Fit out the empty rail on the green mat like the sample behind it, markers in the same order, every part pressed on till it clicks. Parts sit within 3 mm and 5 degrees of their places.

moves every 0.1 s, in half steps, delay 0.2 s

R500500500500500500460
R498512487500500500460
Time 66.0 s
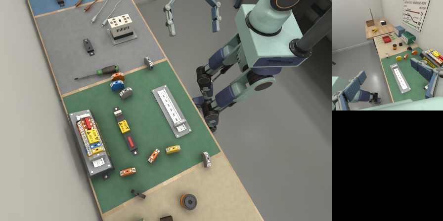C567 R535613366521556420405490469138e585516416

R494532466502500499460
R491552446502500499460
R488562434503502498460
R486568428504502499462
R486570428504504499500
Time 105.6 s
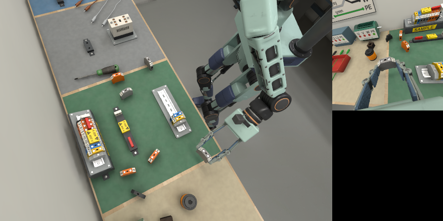C567 R553670287444564447431500573055e549558365

R450500544500464500500
R452498548498464501500
R455498551498464501500
R454498554498462501500
R458500553499464498500
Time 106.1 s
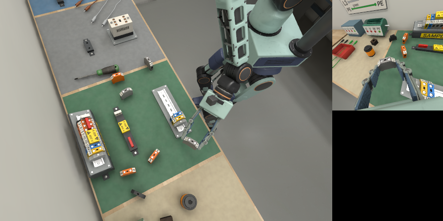C567 R540670300465564431411500546055e538553394

R462500556499464498500
R467498555498462501500
R468498557498462501500
R472500556499464498500
R475500557497464499500
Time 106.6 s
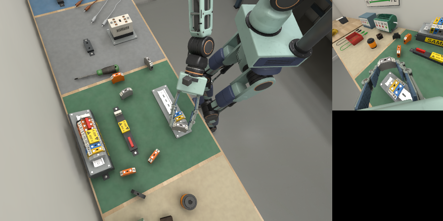C567 R530670315491564424401500512055e533563432

R477502556498464501500
R479506556500464500500
R488520548500464500500
R496536541500464500500
R510548520500466500500
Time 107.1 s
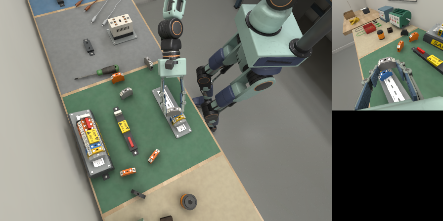C567 R523671331517564425403500478055e536592460

R519556504500468500500
R518548495502480499500e487548477
R510532493
R505516497
hold
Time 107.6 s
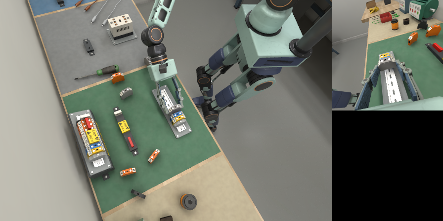C567 R525683334537563431411501454055e534608457

hold
hold
hold
R499504498501500502500
R501508497
R503508498501498502500
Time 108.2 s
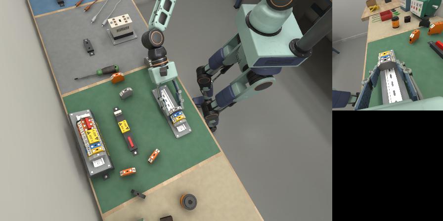C567 R526685334536563432411501454055e533607456

R503508498
R502508499500500500500
R500510500
R500512500
R502512499
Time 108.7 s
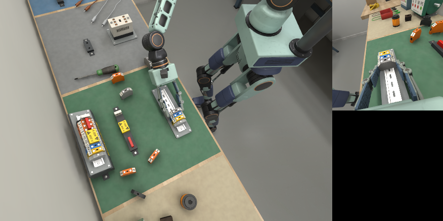C567 R526687334536564432412500453055e533608456

R502514499
R502520496
R502524496
R502526496
hold
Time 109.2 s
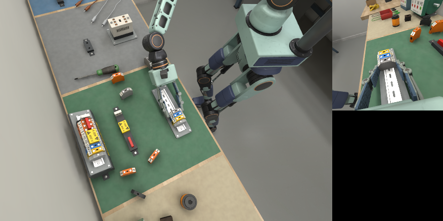C567 R526688334536563431411500453055e533610456

hold
R501510497
R500498500
R500494500
hold
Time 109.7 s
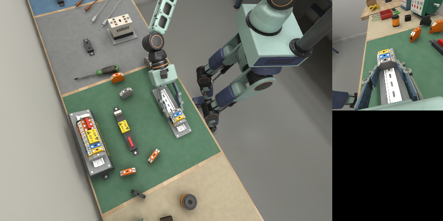C567 R526688334536563431412500453055e533609456

hold
R498494501503500501525
hold
hold
hold
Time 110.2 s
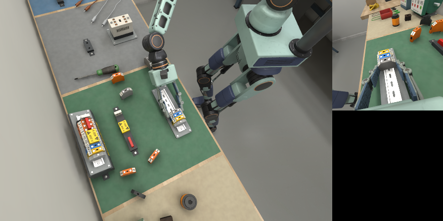C567 R526688333536564432411500453057e533608455

R500504500
hold
hold
hold
R495472510e507492514
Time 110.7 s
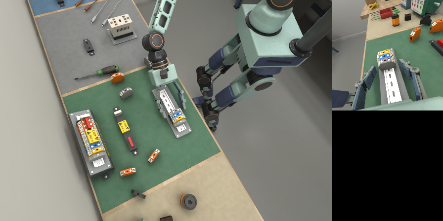C567 R526688334536564432412500453080e533607455

R483448518500502500500
R454446521500510500500
R421458518500520500500
R408470527499524498500e509490518
R405480538500526500500e513498523
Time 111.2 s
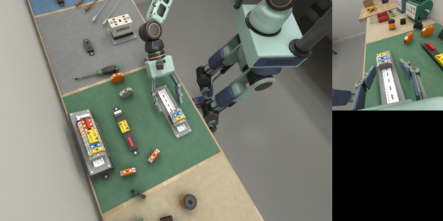C567 R516677338530565430408500461080e535601459

R409492547500528500500
R412498552500532500500
R418502561501534502500
R423502569501536502500e530488538
R438504574500536500500e535488542
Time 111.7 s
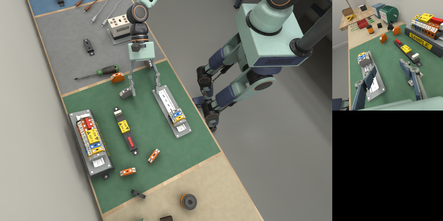C567 R492674351510565424401500487080e539599466

R450504573502536499500e537480543
R463502572503536501500e539476541
R475506571501536502500e538470537
R491504570500536500500e542456535
R502502568502536499500e544446531
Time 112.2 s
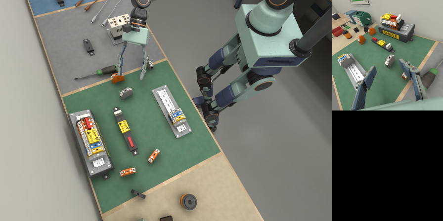C567 R479676370484565426402500522080e549594477

R514502562502534499500e541440523
R526504557500534500500
R539504556502536499500
R550504551502536499500
R561504546502536499500
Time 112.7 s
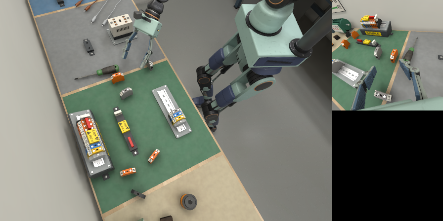C567 R484676387460566436415500553080e560577482

R570504545502536499500
R577504541502534499500e515438476
R578504535502530499500e514456481
R552504525502520499500e510478493
R524504518e507494500
